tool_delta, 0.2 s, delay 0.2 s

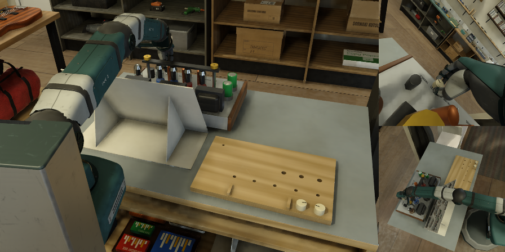R -109 666 1328, 2 100 7, 22 -7 97, 18, tips 16 31 124, 24 64 125, 6 63 125. Base. Camera 767, -2 59 81, 100 3 0

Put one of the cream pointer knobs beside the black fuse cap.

R501501509500500500485t500512496i499493498m501493497
